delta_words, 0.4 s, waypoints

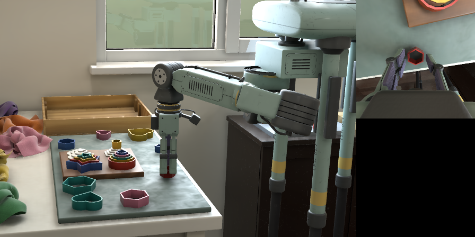R -17 498 1487, 0 100 0, -4 0 100, 51. Base. Camera 547, 1 24 97, 100 -2 0

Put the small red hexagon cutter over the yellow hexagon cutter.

R down 11 tipaway 0 close 18 B500500500
